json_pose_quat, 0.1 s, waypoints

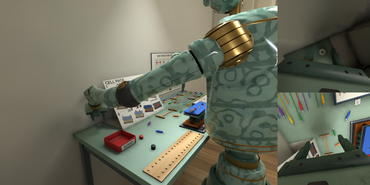R 417 -299 154, 0 1 -100, -99 12 0, 92. L 700 189 56, 43 -40 -81, -67 -74 1, 48. Base. Camera 11 724 388, 57 -79 -22, -82 -58 -5
{"right": {"position": [0.417, -0.299, 0.154], "rotation": [0.004, -0.663, 0.749, 0.001], "gripper": 0.092}, "left": {"position": [0.700, 0.189, 0.056], "rotation": [0.114, 0.888, -0.343, 0.285], "gripper": 0.048}, "base": [0.000, 0.000, 0.000]}

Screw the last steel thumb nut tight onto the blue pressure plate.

{"right": {"rotation": [0.001, -0.663, 0.749, -0.004]}, "left": {"position": [0.694, 0.193, 0.032], "rotation": [0.114, 0.889, -0.343, 0.281], "gripper": 0.044}, "base": [0.000, 0.001, 0.000]}
